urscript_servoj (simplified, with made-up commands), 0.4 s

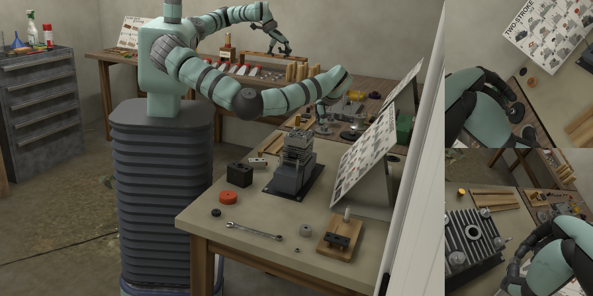R joints 58 45 -35 74 128 -103 -28, 532 -190 228, 0 0 -100, -2 100 0, 4, tips 15 27 91, 15 48 92, 5 38 53. L joints 65 85 -41 129 106 -82 63, 418 220 365, 0 -1 -100, -91 42 0, 25, tips 14 -14 91, 13 -65 92, 5 -37 62. Torso joints 323. Base. Camera 256 -1465 694, -3 91 -41, 100 5 3
right: servoj([1.0059, 0.7888, -0.6130, 1.2911, 2.2332, -1.7904, -0.4971])
right: rq_move(244)
right: set_thumb([0.015, 0.027, 0.091])
right: set_index([0.015, 0.048, 0.092])
right: set_middle([0.005, 0.038, 0.053])
left: servoj([1.1292, 1.4810, -0.7171, 2.2553, 1.8485, -1.4304, 1.0977])
left: rq_move(176)
left: set_thumb([0.014, -0.014, 0.091])
left: set_index([0.013, -0.065, 0.092])
left: set_middle([0.005, -0.037, 0.062])
set_torso([0.323])
set_base([0.000, 0.000, 0.0000])

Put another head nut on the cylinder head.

right: servoj([0.9058, 0.8511, -0.6115, 1.5439, 2.0026, -1.5451, -0.2087])
right: rq_move(255)
right: set_thumb([0.015, 0.034, 0.088])
right: set_index([0.016, 0.041, 0.087])
left: servoj([1.1301, 1.4793, -0.7179, 2.2531, 1.8487, -1.4318, 1.0972])
left: rq_move(175)
left: set_index([0.013, -0.065, 0.091])
left: set_middle([0.005, -0.037, 0.061])
set_base([0.000, 0.000, -0.0003])
